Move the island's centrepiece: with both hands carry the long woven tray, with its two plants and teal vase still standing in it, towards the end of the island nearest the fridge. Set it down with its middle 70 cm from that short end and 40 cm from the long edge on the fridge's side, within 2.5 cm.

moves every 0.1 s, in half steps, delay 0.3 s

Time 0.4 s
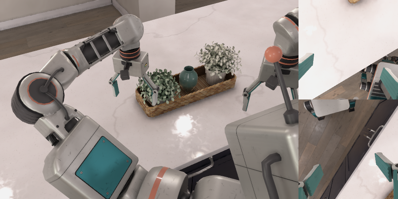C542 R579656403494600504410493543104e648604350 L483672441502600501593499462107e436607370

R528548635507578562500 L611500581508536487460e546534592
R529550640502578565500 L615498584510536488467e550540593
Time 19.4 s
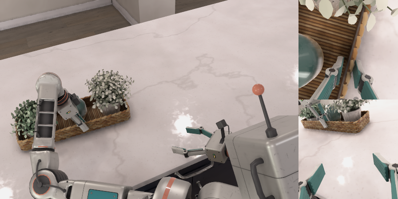C542 R522715427421534550554500584100e657711390 L422722458525595518543506410021e413704374

L521468443516502501500
L522480447512502500500
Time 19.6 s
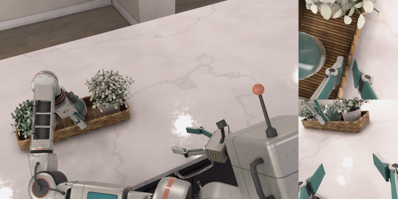C542 R522715427421534550554500584100e657711390 L421716455524594524543511410021e412706372

L519488461
hold
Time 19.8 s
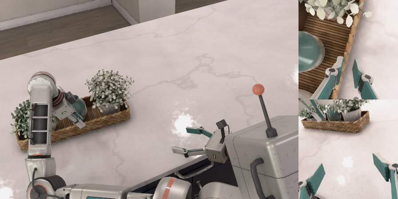C542 R522715427421534550554500584100e657711390 L422712451524593529543517411021e411707366

L506498491
hold
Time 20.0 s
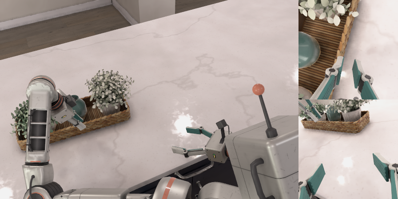C542 R522715427421534550554500584100e657711389 L424711446524592533542521412021e411708362

hold
hold
